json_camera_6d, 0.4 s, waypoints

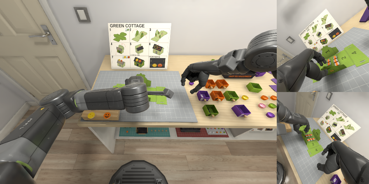R 204 -21 429, -12 70 71, -49 -66 57, 19, tips 15 23 125, 15 71 125, 7 44 74, -10 40 66, -21 39 59. L 1 -1 510, -1 41 91, 4 91 -41, 18, tips 15 -30 124, 24 -63 126, 6 -63 125, -10 -40 66, -21 -40 59. Base. Head 0 45. Camera 493, 0 -65 -76
{"right": {"position": [0.204, -0.021, 0.429], "rotation": [-0.863, 0.277, -0.422, -0.490, -0.662, 0.568], "gripper": 0.019, "thumb": [0.015, 0.023, 0.125], "index": [0.015, 0.071, 0.125], "middle": [0.007, 0.044, 0.074], "ring": [-0.010, 0.040, 0.066], "little": [-0.021, 0.039, 0.059]}, "left": {"position": [0.001, -0.001, 0.510], "rotation": [0.999, -0.036, 0.027, 0.044, 0.909, -0.414], "gripper": 0.018, "thumb": [0.015, -0.030, 0.124], "index": [0.024, -0.063, 0.126], "middle": [0.006, -0.063, 0.125], "ring": [-0.010, -0.040, 0.066], "little": [-0.021, -0.040, 0.059]}, "base": [0.000, 0.000, 0.000], "head": [-0.001, 0.787]}

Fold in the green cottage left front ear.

{"right": {"position": [0.204, -0.021, 0.428], "rotation": [-0.863, 0.277, -0.422, -0.489, -0.662, 0.568], "gripper": 0.019, "thumb": [0.015, 0.022, 0.125], "index": [0.015, 0.070, 0.125], "middle": [0.006, 0.043, 0.073], "ring": [-0.010, 0.041, 0.065], "little": [-0.022, 0.039, 0.058]}, "left": {"position": [0.001, -0.019, 0.482], "rotation": [0.999, -0.035, 0.028, 0.044, 0.909, -0.414], "gripper": 0.019, "thumb": [0.015, -0.030, 0.124], "index": [0.024, -0.063, 0.125], "middle": [0.006, -0.063, 0.125], "ring": [-0.010, -0.040, 0.066], "little": [-0.021, -0.039, 0.059]}, "base": [0.000, 0.000, 0.000], "head": [0.001, 0.786]}
